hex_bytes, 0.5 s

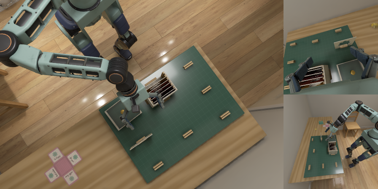R 19 892 26, 36 79 -50, -82 1 -57, 138. Base. Camera 1070, 0 99 13, 100 0 0

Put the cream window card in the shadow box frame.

A05B94A0A7FA7E8811000800800800
